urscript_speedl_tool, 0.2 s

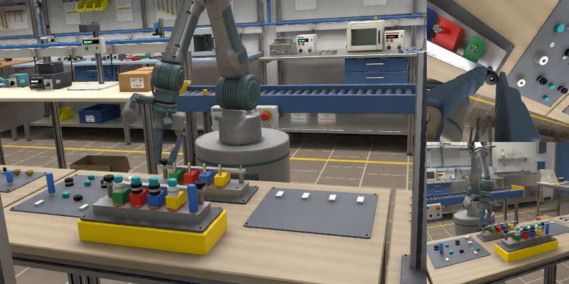R -183 413 1429, -18 98 3, -98 -19 11, 23. Base. Camera 496, -2 25 97, 100 6 0

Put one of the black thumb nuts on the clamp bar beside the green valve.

speedl(in_tool([0.000, 0.000, 0.000, 0.03, 0.00, -0.01]), a=5)
rq_move(147)
set_base([0.000, 0.000, 0.00])
